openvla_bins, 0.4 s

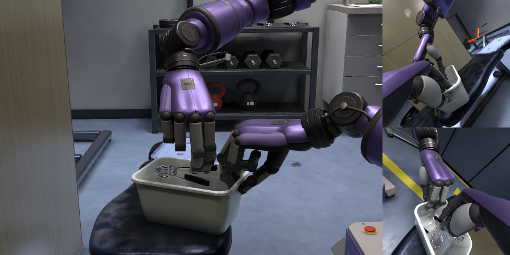R 21 91 1284, 2 96 28, 13 27 -95, 2, tips 26 67 217, 42 95 219, 11 95 219, -18 75 98, -39 73 89. L 123 140 1257, -37 83 42, 84 49 -24, 0, tips 25 -70 217, 41 -93 219, 10 -93 218, -18 -75 98, -39 -73 89. Camera 1031, -2 -96 -28

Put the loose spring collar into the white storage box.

129 168 140 128 127 128 0 129 128 128 128 128 128 128 127 128 128 128 128 128 128 128 128 128 128 128 128 128 0 128 128 128 128 128 128 128 128 128 128 128 128 128 128 128
